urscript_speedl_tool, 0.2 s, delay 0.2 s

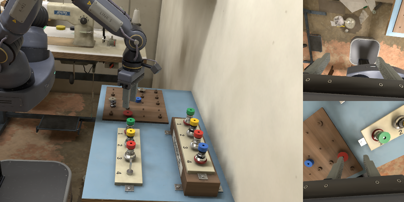R -22 511 976, 0 100 0, -38 0 -93, 46. L -201 327 1464, 0 100 0, 9 0 -100, 110. Base. Camera 1451, 5 46 89, 99 -11 0

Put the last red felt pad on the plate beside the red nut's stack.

speedl(in_tool([-0.011, -0.043, 0.096, 0.01, -0.04, -0.72]), a=5) # right
rq_move(148) # right
speedl(in_tool([0.000, 0.000, 0.000, 0.00, 0.00, 0.00]), a=5) # left
rq_move(0) # left
set_base([0.000, 0.000, 0.00])
